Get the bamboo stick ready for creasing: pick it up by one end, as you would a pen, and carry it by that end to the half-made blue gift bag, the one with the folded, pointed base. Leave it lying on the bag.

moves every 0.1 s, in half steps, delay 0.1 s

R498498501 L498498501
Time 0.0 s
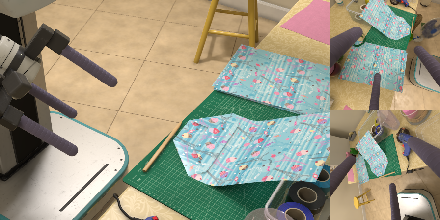C539 R478617391578563500485518403116e336603413 L583623529481557420403476506116e521549633

R506510520495494503500
R517528549486484511500
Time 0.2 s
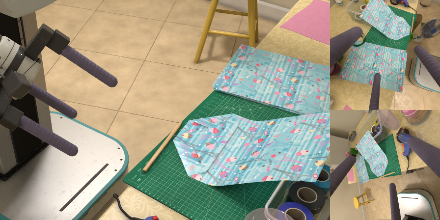C539 R478618391578563500486518403116e336603413 L583623529481557420403476506116e521549633

R523542566479478516500
R525546569479474516500
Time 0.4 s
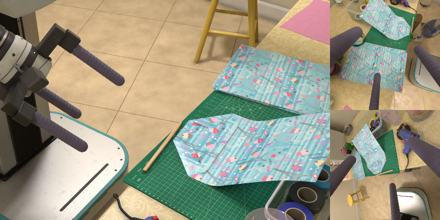C539 R481622397574567501492511401116e337602411 L583622529481557420403476506116e521549633

R524546568479474516500
R522546564479476516500
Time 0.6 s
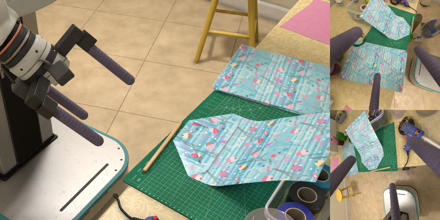C539 R484627405570571503502503400116e341599409 L583623529481557420403476506116e521549632

R521546563479476516500
R521546560479474516487
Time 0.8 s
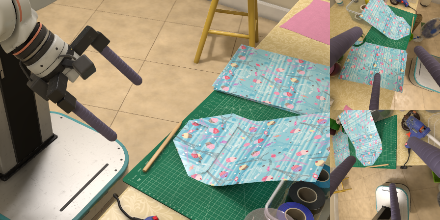C539 R486633412565576503511495401116e345595406 L583623529481557420403476506116e521549632

R522546557479474516500
R520548554477476517471
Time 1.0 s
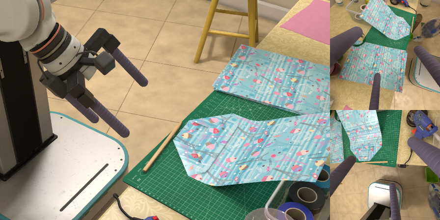C539 R489638418560580503522488403116e351591403 L583623529481557420403476506116e521549633

R518550550477476517500
R518548548479476516478
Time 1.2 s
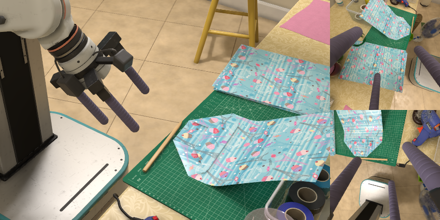C539 R491644424554584501532481407087e359587400 L583623529481557420403476506116e521549633

R516548544479476516500
R516548540479474516494
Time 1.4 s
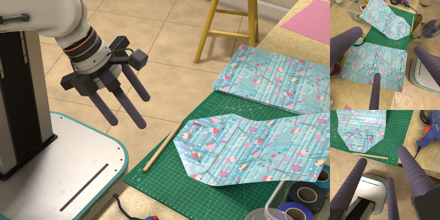C539 R494650429549587499541476412073e368582398 L583623529481557420403476506116e521549633

R515550535479474516500
R514550529479476516500e585480496
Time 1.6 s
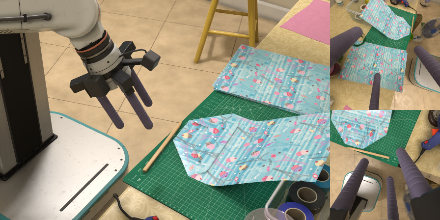C539 R496655433544590497552472419067e377579397 L583623529481557420403476506116e521549633

R512550523479476516500
R509550518479476516500
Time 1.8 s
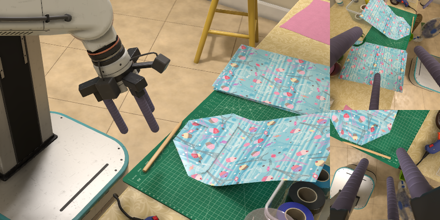C539 R497661436538592493561469427067e386576397 L583623529481557420403476506116e521549633

R507550512478476514500
R506550506479476516500
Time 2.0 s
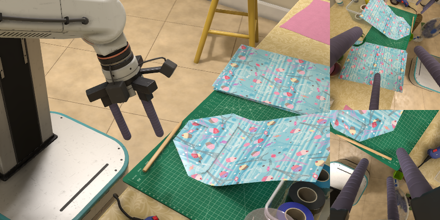C539 R499667438534594489569467436067e395574397 L583623529481557420403476506116e521549633

R503536501486482511500
hold
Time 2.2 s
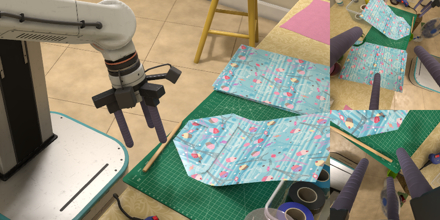C539 R499673438529594485576467444067e404573399 L583623529481557420403476506116e521549633

R497500499
R496498500500500500500
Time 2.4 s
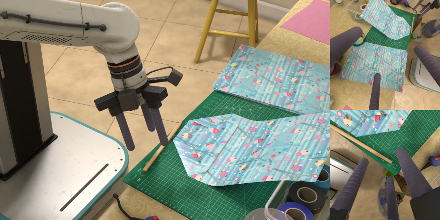C539 R500673438529594484578467446067e406572399 L584623529481557420403476506116e521549633

R497498499500500500496
R493512500502500503500
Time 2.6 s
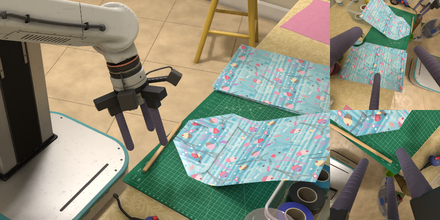C539 R499673438529594484578467446067e406572399 L583622529481557420403476506116e521549633

R484534501506500513495
R479548501507500519500
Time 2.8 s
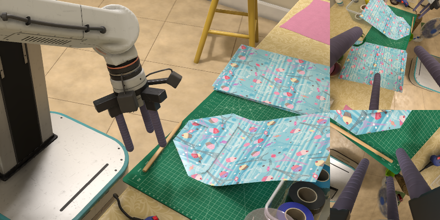C539 R498676438526595485578470446061e406573399 L583623529481557420403476506116e521549633

R484550501507500519500
R490546499507500515500
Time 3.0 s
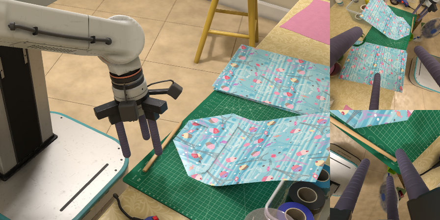C539 R497681438519597488580478445062e409574399 L583623529481557420403476506116e521549633

R496536500
R496522500
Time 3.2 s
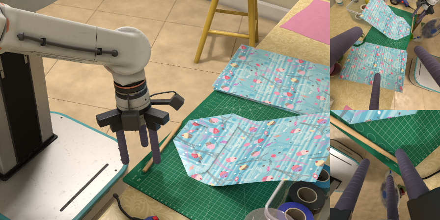C539 R496687438514599490581483445062e412576400 L583623529481557420403476506116e521549633

R497510499
R497504499
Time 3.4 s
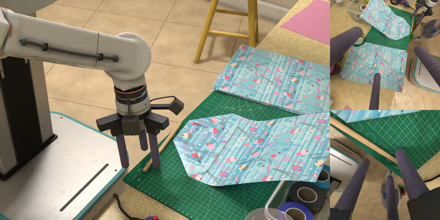C539 R496689438514599490581483445062e413577400 L583623529481557420403476506116e521549633

hold
hold
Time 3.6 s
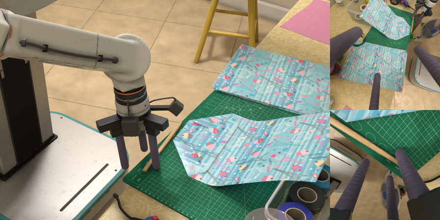C539 R496689438514599490581483445062e414578400 L583623529481557420403476506116e521549633

R498498501500500500460
R498498501500500500460
R498498501500500500460
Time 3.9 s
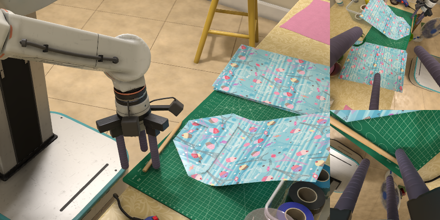C539 R496689438514599490582483445062e414578400 L583623529481557420403476506116e521549633

R497498499500500500460
R496500500500500500476
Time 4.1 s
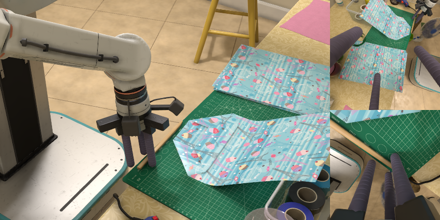C539 R496689438515598490581482445028e414578400 L583623529481557420403476506116e521549633

hold
hold
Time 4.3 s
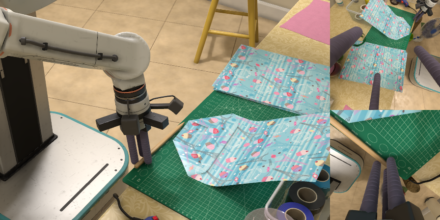C539 R496688439515598490581482445017e413577400 L583623529481557420403476506116e521549633

hold
R499504498500500500497
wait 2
R503486498501500502500
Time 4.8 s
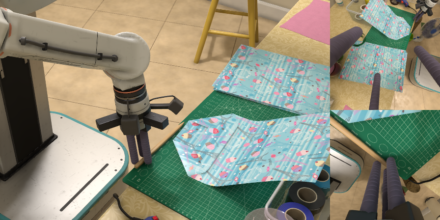C539 R496688439515598490581482445016e413577400 L583623529481557420403476506116e521549633

R513470499502500503500
R534460502503496505500
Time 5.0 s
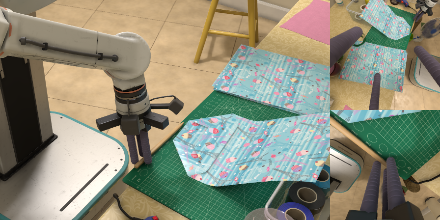C539 R496688438514599490581483445016e414577400 L583623529481557420403476506116e521549633

R555460505504494507500
R570470506505494508500
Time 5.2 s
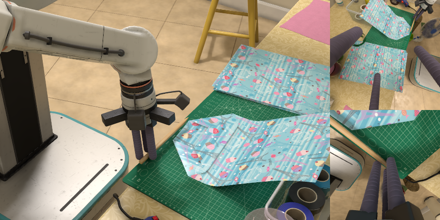C539 R500683439512599492582485445016e416575401 L583623529481557420403476506116e521549633

R574480505505494508500
R574488505505494508500
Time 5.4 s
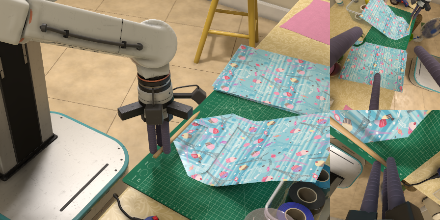C539 R508680439509599494584489447016e422573404 L583623529481557420403476506116e521549633

R573494503505494508500
R561506504505494508500
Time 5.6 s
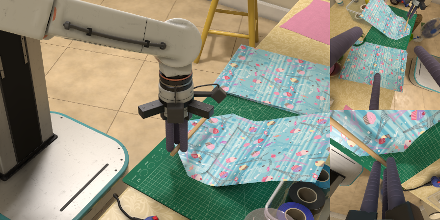C539 R516679440506600496586493449016e430574407 L584623529481557420403476506116e521549633

R545512504506494506500
R522510501504496502500
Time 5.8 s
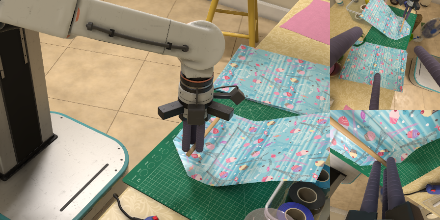C539 R524679440502600498587498451016e438575411 L583623529481557420403476506116e521549633

R504502500
R497498499500500500500
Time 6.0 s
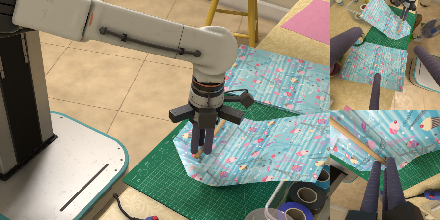C539 R527681441500600500588500452016e441577412 L584623529481557420403476506116e521549633

hold
hold
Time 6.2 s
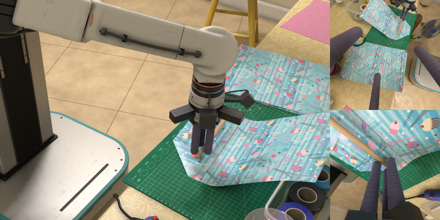C539 R527681441500600500588500452016e441577412 L583623529481557420403476506116e521549633

hold
hold
R494498499
